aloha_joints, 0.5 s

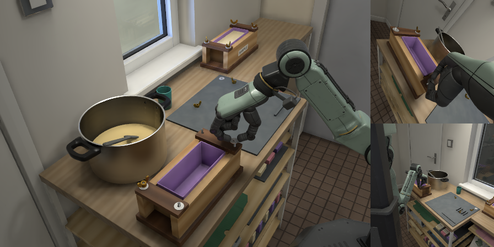R joints 23 4 135 2 -102 -2, 494 -149 124, 0 0 -100, 94 -35 0, 5, tips 22 38 129, 24 71 131, 8 53 81, -13 49 72. Torso joints 582. Base. Camera 757 498 703, -17 -78 -60, -97 24 -4
[0.404, 0.061, 2.359, 0.030, -1.776, -0.036, 0.04, 0.022, 0.038, 0.129, 0.024, 0.071, 0.131, 0.008, 0.053, 0.081, -0.013, 0.049, 0.072, 0.582, 0.000, 0.000, 0.000]

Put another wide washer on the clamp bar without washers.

[0.404, 0.048, 2.349, 0.030, -1.753, -0.037, 0.00, 0.022, 0.041, 0.128, 0.024, 0.068, 0.130, 0.008, 0.053, 0.081, -0.014, 0.049, 0.072, 0.582, 0.000, 0.000, 0.000]
